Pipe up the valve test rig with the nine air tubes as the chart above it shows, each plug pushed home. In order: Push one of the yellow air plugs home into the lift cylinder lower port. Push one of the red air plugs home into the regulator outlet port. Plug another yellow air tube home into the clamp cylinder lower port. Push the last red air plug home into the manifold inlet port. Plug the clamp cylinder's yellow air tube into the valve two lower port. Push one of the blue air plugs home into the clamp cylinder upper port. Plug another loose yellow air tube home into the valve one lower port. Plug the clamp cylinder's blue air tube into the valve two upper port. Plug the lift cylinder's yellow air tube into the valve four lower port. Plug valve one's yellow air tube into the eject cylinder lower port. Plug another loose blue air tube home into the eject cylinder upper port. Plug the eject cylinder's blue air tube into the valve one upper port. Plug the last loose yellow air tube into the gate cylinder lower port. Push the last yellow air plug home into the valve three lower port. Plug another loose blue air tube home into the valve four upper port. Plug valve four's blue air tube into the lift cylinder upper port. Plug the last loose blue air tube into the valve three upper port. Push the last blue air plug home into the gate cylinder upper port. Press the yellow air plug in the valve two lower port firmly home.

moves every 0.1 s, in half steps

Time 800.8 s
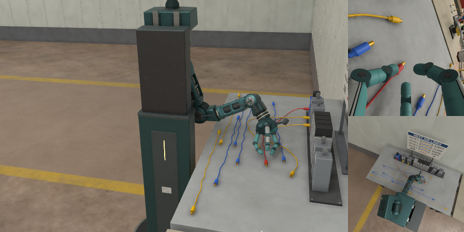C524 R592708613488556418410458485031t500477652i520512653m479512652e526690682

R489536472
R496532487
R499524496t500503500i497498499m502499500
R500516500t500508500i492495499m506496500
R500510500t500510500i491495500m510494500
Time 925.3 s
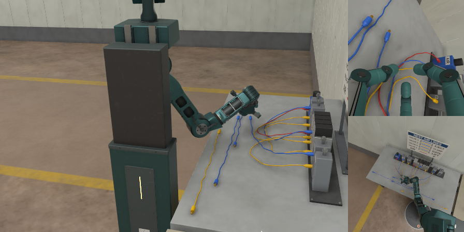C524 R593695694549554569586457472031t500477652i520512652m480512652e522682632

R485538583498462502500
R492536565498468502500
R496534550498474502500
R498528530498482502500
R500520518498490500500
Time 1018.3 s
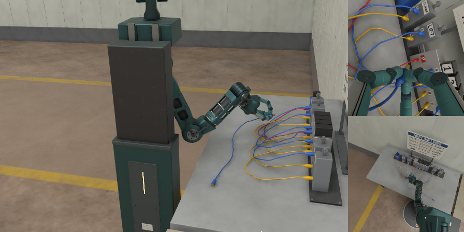C524 R606685658583553517543458420007t500485651i504502647m488507652e513688630

R547506401500536498500i500499500m510491493
R549510403500538498500i500499500m510490493
R552514408498540498500t500511494i498498499m512489492
R553516418498538498500t500513494i497497498m514488491
R551518430500536498500t500514493i495496497m516487489
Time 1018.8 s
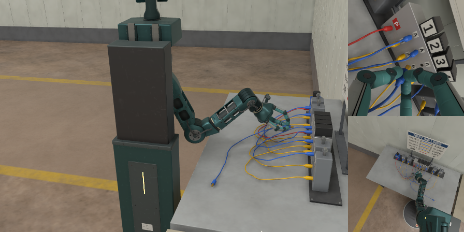C524 R619688633585552488514457411006t500485651i504502647m487507651e517687626

R549520448500532498500i495496497m516487489
R543518463498528498500i496496497m516487489
R533516480498518500500i496496497m516487489
R521510491500510500500i496496497m516487489
R510506499t499512494i499498499m513488491
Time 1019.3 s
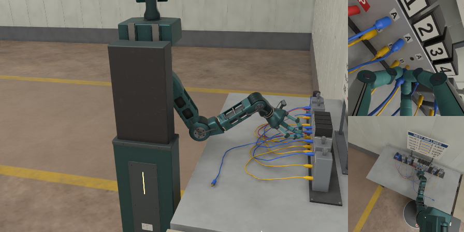C524 R629693623581551471495457410006t500485651i504502647m488507651e522685626

Rt499510495i502500501m510489493
Ri502500501m510489493
Ri502500501m510489493
R500500500i501499501m510489493
Ri501499500m510489493
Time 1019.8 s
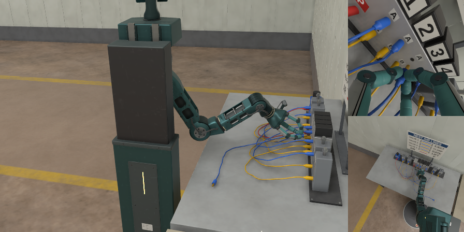C524 R629693623581551470494457410007t500485651i505503648m487507651e522684626

Ri500499500m510489493
Ri500499500m510489493
Ri500499500m510489493
R508498497501502504500i500499500m510489493
R521498493503502508500i500499500m510489493
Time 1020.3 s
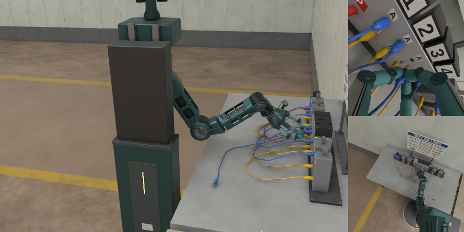C524 R630693623580552470494457410007t500485651i505503648m487507651e523684626

R523498493501502506500i500499500m510489493
R519500494i501499500m510489493
R512500498i501499500m510489493
R510498497i501499500m510489493
R508498497i500499500m510489493
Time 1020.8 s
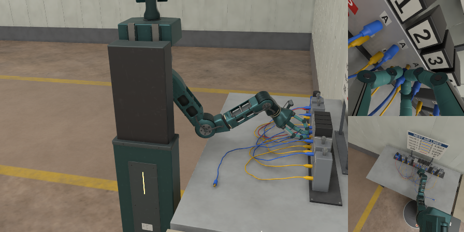C524 R634693622578554470494457410007t500485651i505503648m487507651e528681626

R508500497i500499500m510489493
R508500497i500499500m510489493
R508498497t499511494i500498499m511488492
R508498497500500500500t499512494i498497498m513487491
R510500497t499514493i496496497m514486490
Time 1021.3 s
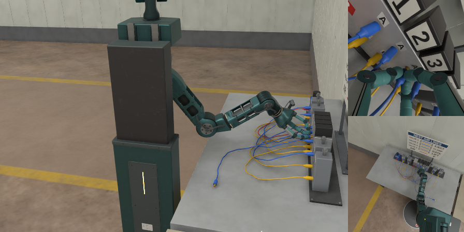C524 R636693621578554470495458410007t500485651i504503648m487507651e529680626

Ri496496496m515485489
Ri496496497m515485489
Rt499514492i496496497m515485489
Rt499514492i496496497m515485489
Rt499512494i497497498m514489491
R502500498t500505498i499499499m506494497
Rt500499500i501500500m499500500
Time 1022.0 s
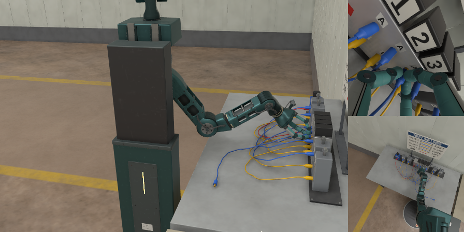C524 R636693621578554470495457410007t500485651i504502647m487507651e530680625

R500500498t500499500i501501500
Rt500498500i502501501m499501500
R500502500t500498500i503502501m498501500
Rt500496500i506503501m496502500
Rt500494500i511506503m495503500
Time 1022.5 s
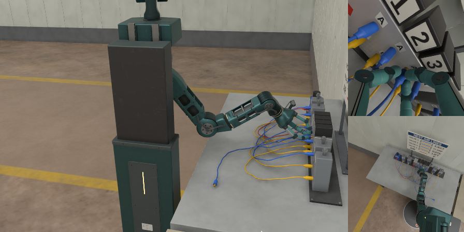C524 R637693621578554470495458410014t500481652i507504648m484509652e530680625

Ri511506503
Rt500497501i509505504
Ri506503502m498501501
hold
Ri504503502m498501501
Ri505503502
hold
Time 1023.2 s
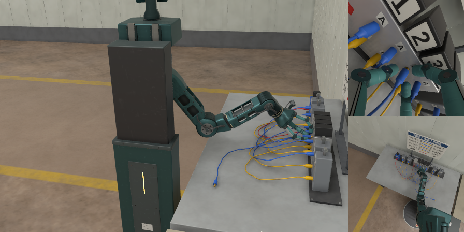C524 R636693621578554470495458410029t500476652i518510651m480512653e530680625

Ri506503502
R498500500498498498500i506504502
R492502501497496494500i507504502
R488506502497496490500i506504502
R488510502498494488500t500501500i502501501m501499500
R488510502496494487500t500505500i495497500m504498500
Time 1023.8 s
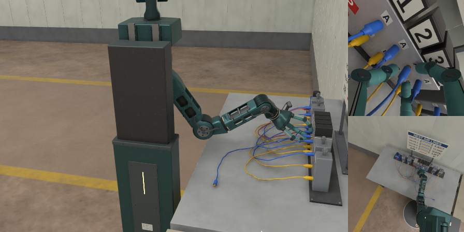C524 R635694621583549472495456410033t500477652i524514653m480512653e525683625

R488510502496494487500m504497500
R487510504497494490500t500505500i494496499m504497500
R490510503497496492500t500505500i494497499m504497500
R494506501t500505500i495497499m504497500
Rt500505500i495497500m504497500
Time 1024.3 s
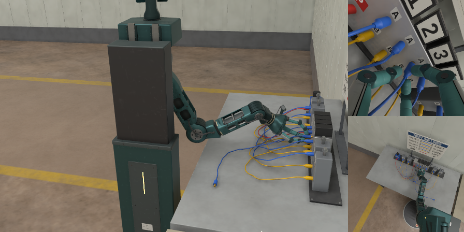C524 R632696622587541473495454411017t500485653i516509652m486508653e518686626

Rt500505500i496498500m505497500
Rt500505500i499500500m505497500
Rt500500499m505497500
Rt500504498i494497498m505497498
R500500500t500512494i484491492m514492491
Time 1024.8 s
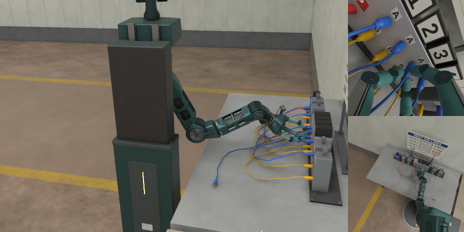C524 R632696622587541473495454411011t500487653i514508653m491505654e518686626

Rt500517491i478487487m519489486
hold
hold
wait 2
R500502500
R500504500500498500500
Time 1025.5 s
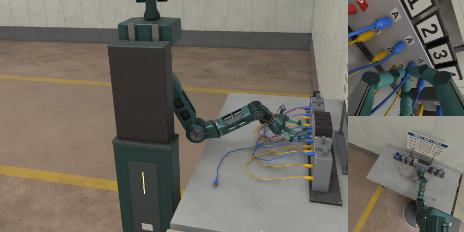C524 R632696622588540473494454411007t500489652i513508653m492505652e518686626

hold
Rt500516491i478487486m519489486
Rt500518490i476486484m521488484
Rt500520488i473485481m524486481
Rt500521487i472484480m525486480
R504500501
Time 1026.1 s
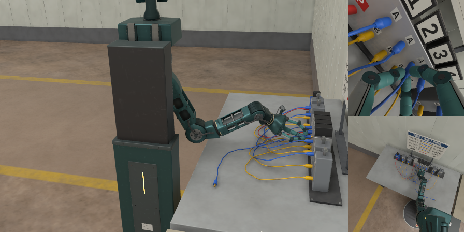C524 R632696622588540474495454411007t500490652i513508653m492504652e518686625

R510498497
R517500496
R523502493
R528502489
R530502490
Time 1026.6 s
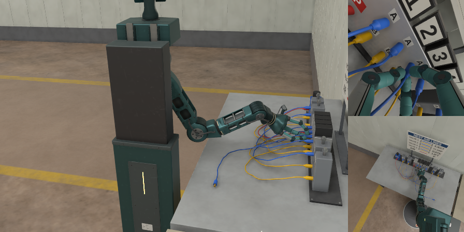C524 R634695622588540474495454411007t500490652i513508652m492505652e520685625

hold
hold
R510502497
R498500502
R496500501
hold
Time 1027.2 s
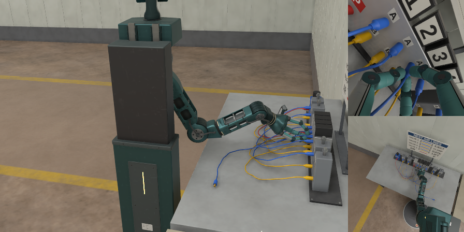C524 R634695622588540474495454411006t500490652i513508653m492504652e519686625

R496500501
hold
Rt500520488m524486481
R498500502t500515491i478487485m518489486
R500500500t500501497i492495494m504498495
Rt500489500i504503499m490506500
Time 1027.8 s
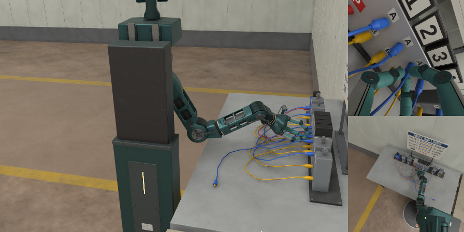C524 R634695621588540474495454411009t500488651i514508652m491505651e520686625

R498500502t500487501i507504500m488507501
R492496503t500487502i508505501m487508502
R485490504t500495501i505503501
R475482507i502501500m495503501
R462474511500502500500
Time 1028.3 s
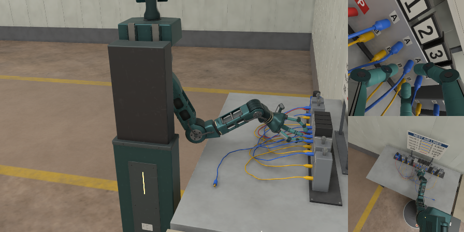C524 R630693623588541474495454411033t500476653i521512652m478513653e518687626

R450466514502512500500t500501500i499500500m499500500
R442462513502526502500m502499500
R435468504502536502500
R430480495502540502500
R427492487504540501500
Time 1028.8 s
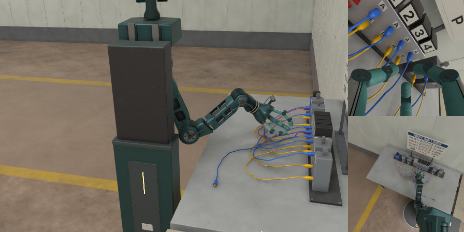C524 R613686623577543453473455415031t500477652i520512652m479512653e510690630

R424498480504538501500
R419504473504538502500
R415508471502538502500
R414510467502540502500
R410514464504538502500
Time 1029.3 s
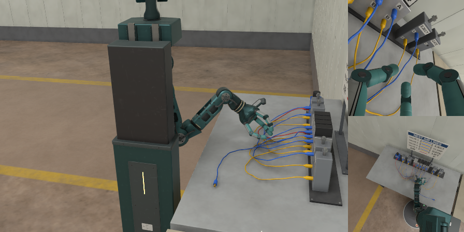C524 R590687615557545431446457427030t500477652i520512652m479512653e498693631

R408516460504538502500
R407518458504538502500
R409520456503540504500
R411522454503540504500
R415524455503538504500
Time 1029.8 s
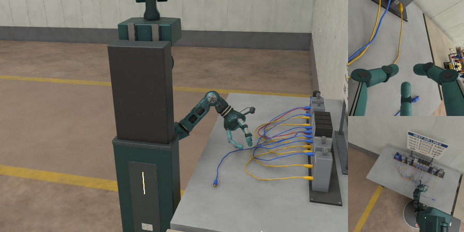C524 R566693603530550418426458448030t500477652i520512652m479512653e484695629

R421524457504538502500
R425524458504538502500
R431524459504538502500
R436526462504538502500
R444528463504538502500
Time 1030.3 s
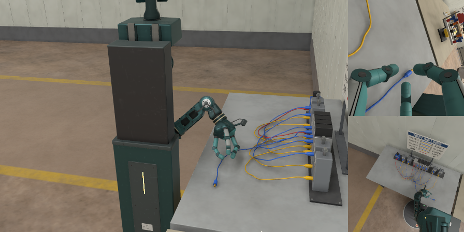C524 R546699592500553415413458474030t500477652i520512652m479512653e475694627

R454528466504536501500
R461528471504532501500
R473526478504524501500
R484522486502516500500
R493512493
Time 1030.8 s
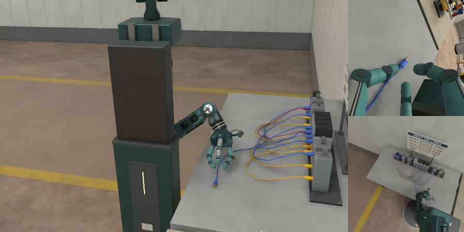C524 R538706586481556419409459492030t500477652i520512652m479512653e473694627

R498504498500502500500
hold
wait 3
R502498498
hold
hold
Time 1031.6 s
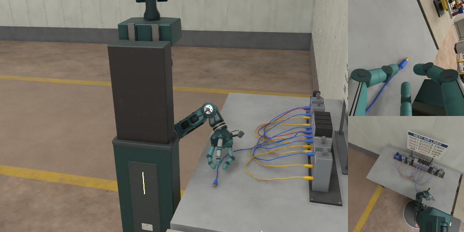C524 R538706586481556419409459493030t500477652i520512652m479512653e474694627

hold
R496502487
R489504474
R483512459
R482518453500502500500
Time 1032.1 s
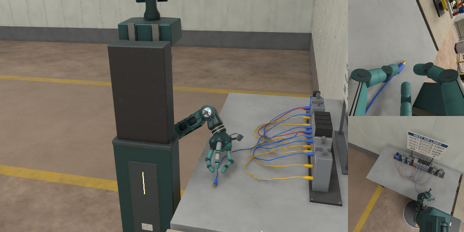C524 R537707581481556419409459493030t500477652i520512652m479512653e471694628

R483528459
R489534472
R496532487
R499526496t500503500i498499500m503498500
R500516500t500508500i493496500m508496500
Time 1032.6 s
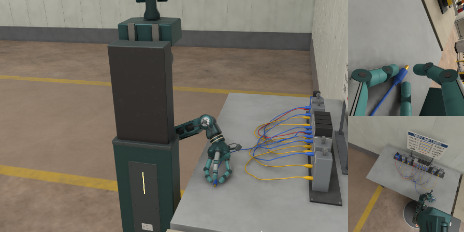C524 R534714575480556419409458494030t500477653i520512652m480512653e467693630

R500510500t500502499i498499499m502499499
R500508500t500506497i491495496m508495496
R500508500t500504500i497498500m504498500
Rt500502501m502499501
R500506502t500496502i499500502m497502502
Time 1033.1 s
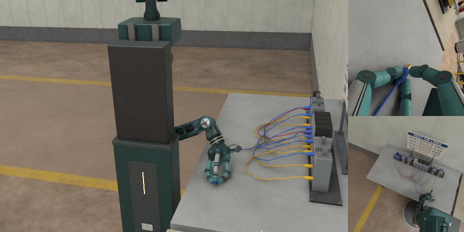C524 R534716575480555419409459494015t500484652i513508652m486508652e466693630

Rt500501500i499500500m501499499
Rt500506497i492495495m509495495
Rt500512495i486492491m515491492
Rt500514493i484491490m518489489
R498504500i490494493
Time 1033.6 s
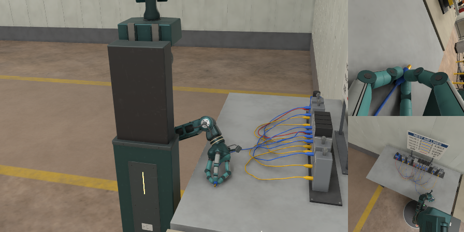C524 R534716575481555419409459494007t500486651i505503647m487507651e466693630

R498496500i492495495
R500486500
R508470497t500511495i496497498m515491492
R519456496t500509496i499500500m512493494
R533444492500492500500
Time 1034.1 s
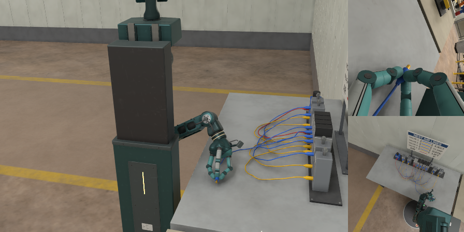C524 R537709574481556419409458493006t500485652i503502647m487507652e470694630

R546440490498482502500m512492493
R548448490498474502500m512492493
R543460492498466502500
R544466490498462502500
R548468488496460499500
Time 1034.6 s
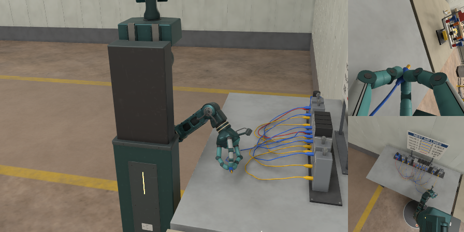C524 R549698571503554416415457469006t500485652i504502647m487507652e478695629

R554468489496460499500
R558470487498460500500
R564470486498462500500m512491493
R568472487498462500500m512491492
R572476487498460500500m512491492
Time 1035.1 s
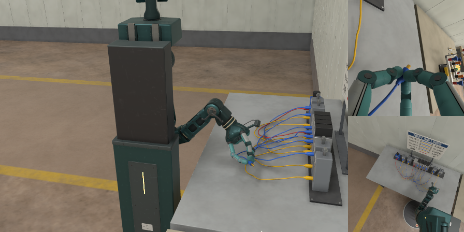C524 R567690568532552421431456443006t500485652i504502647m487507652e488694625

R576478488498460500500m512491493
R578482488498460500500m511491493
R578486488498462498500m511491493
R578492490500462498500t500511494i498498498m513490491
R575496494500460500500t500513493i496497497m515489490
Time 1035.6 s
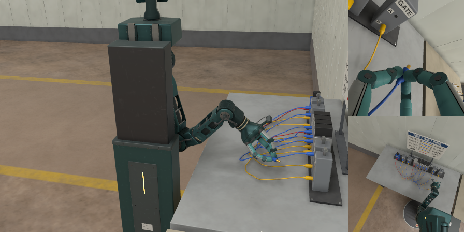C524 R588686566558551436455456423006t500485652i504502647m487507652e501692616

R571502495502460500500t500514493i494496496m517488489
R567508497502460498500m516488489
R561514496502460498500i495497496m516488489
R555518495502460500500m516488489
R549520492500460500500m516487489
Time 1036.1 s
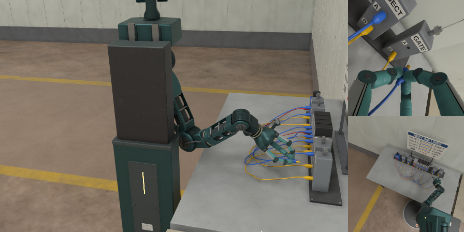C524 R605689566577551462485457411006t500485652i503502646m487507652e511687607

R546520490500464498500t499509495i500500501m511490493
R535518492500474498500m511490493
R523512495500484500500m511490493
R510506497m511490493
Ri500499499m510490493
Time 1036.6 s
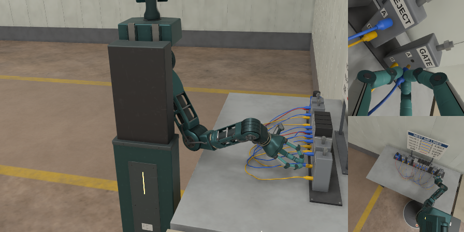C524 R612693564583551475500457410006t500485651i504502648m487507652e517682600

Rm510490493
Rm510490493
R502500500m510490493
R508500497m510490493
R517498496502502502500i500499500m510490493
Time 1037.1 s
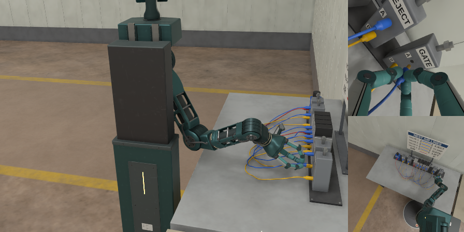C524 R613693564583551475500457410007t500485651i504502647m487507652e517682600

R519498496t499510495i500499500m510490493
R515500496i500499500m510490493
R511502495i500499500m510490493
R511498495i500499500m510490493
R510498497t499510495i500499500m510489493
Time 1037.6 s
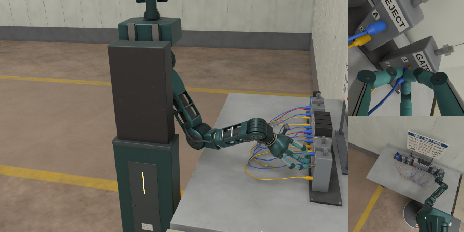C524 R617693563582552475499457410007t500485651i504502647m487507652e520680599

R508500497t499510495i500499500m510489493
R508500497t499510495i500499500m510489493
R508500497t499512495i498498499m512488492
R510500497t499513494i496497498m514487491
R510500497t499514493i495496496m515486489
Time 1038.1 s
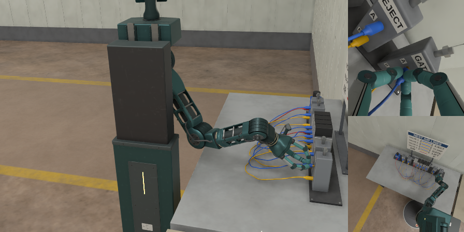C524 R618693563582552475499457410006t500485652i504502647m487507652e521679598

Rt499514492i495496496m515486489
Rt499514493i495496497m515486489
Rt499514493i495496497m515486489
Rt499514493i495496497m515486489
Rt499511495i497497498m512489493
Rt500504498i499499499m504496498
R502500500t500499500i501500500m499500500
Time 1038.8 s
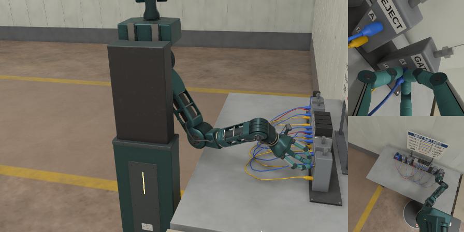C524 R618693562582552475499457410006t500485652i503502647m487507652e522679598

Rt500499500i501501500
Rt500498500i502501501m499501500
Rt500498500i503502501m499501500
R500500500t500494500i508505502m495503500
Rt500494500i511506503m494503500
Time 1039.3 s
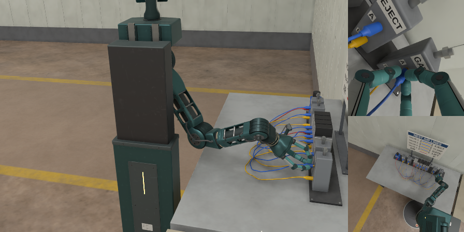C524 R619693562582552475499457410014t500481652i507504648m484509652e522679598

Rt500496500i511506503m496502500
Ri508505503
Ri505503502
Rt500500501i503502502
Ri502501501
hold
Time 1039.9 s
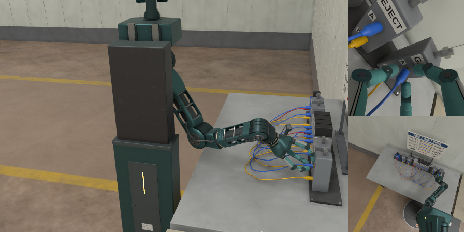C524 R618693562582552475499457410029t500477653i519511652m480511652e522679598

hold
R494502501499500496500
R487506504497500492500t500504499i498499500m502499500
R485510504496498487500t500506499i496498500m503498500
R485510504496498487500t500505500
R488510502498500488500t500504500i496498500m504498500
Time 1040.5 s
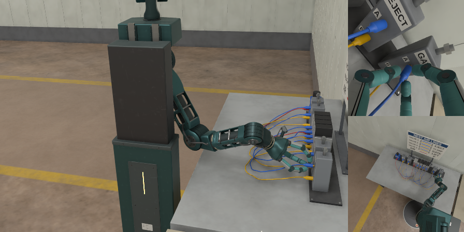C524 R616694563586545474497455411022t500482652i517510652m483510652e517682600

R490510503497500492500t500504500i496498500m504498500
R494508503t500505500i496498500
Rt500504500i496497500m504498500
Rt500504500i499500499m504498500
Ri500500499m504498500
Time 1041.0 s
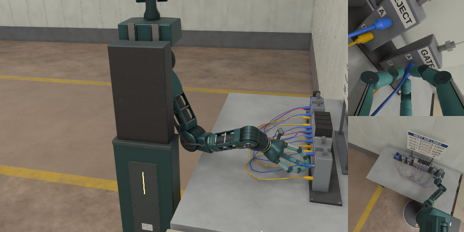C524 R615695564587541474495454411013t500487652i514508653m487508652e514684602

Rt500499500m504498500
Rt500499500m502499500
R500500500500500498500t500508496i489494495m509495495
Rt500515493i482490490m516491489
hold
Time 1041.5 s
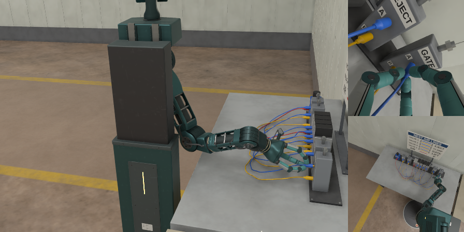C524 R615696564588540474495454411008t500489652i513507652m491505652e514684602

Rt500514492i482490489m517490488
hold
Rt500514492
hold
Rt500515492i481489488m517490488
hold
Ri480488487m518489487
Rt500516491
R500502500m519489487
Rt500517490i479488486m520489486
Ri478487485
Rm520488485
Rt500519489i475486483m523487483
R502500498t500520488i475485482m523487482
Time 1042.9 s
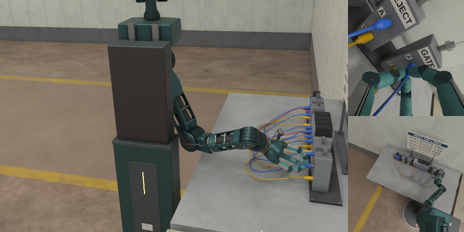C524 R615696564588540474495454411007t500490652i513507652m491505651e514684602

R506498497
R515498496
R521500493
R527502491
R530502490
